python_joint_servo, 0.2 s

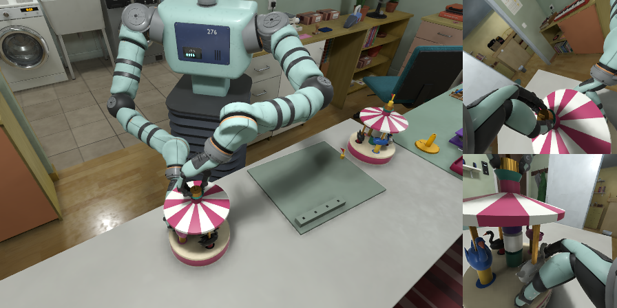R joints 45 13 -61 77 8 -62 137, 547 65 55, 34 59 -74, 91 -41 9, 81, tips 15 -6 103, 18 89 104, 3 90 105. L joints 67 43 -51 78 104 -73 3, 577 109 215, 0 0 -100, -53 85 0, 18, tips 15 -24 104, 20 -55 105, 6 -56 105. Torso joints 321. Base. Camera 1002 263 711, -75 -12 -65, -18 98 2
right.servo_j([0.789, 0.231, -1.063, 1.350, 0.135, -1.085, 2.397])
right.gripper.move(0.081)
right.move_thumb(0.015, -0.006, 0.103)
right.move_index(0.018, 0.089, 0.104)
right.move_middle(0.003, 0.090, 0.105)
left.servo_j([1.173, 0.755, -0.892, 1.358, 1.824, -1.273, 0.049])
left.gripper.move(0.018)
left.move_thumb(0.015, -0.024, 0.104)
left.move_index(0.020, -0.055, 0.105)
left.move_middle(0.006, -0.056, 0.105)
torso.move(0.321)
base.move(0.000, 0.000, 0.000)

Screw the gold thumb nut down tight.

right.servo_j([0.790, 0.229, -1.064, 1.334, 0.149, -1.076, 2.394])
right.gripper.move(0.080)
right.move_thumb(0.010, -0.005, 0.103)
right.move_middle(-0.002, 0.088, 0.106)
left.servo_j([1.206, 0.669, -0.840, 1.149, 2.083, -1.473, -0.354])
left.gripper.move(0.003)
left.move_thumb(0.014, -0.044, 0.097)
left.move_index(0.018, -0.043, 0.102)
left.move_middle(0.005, -0.045, 0.101)
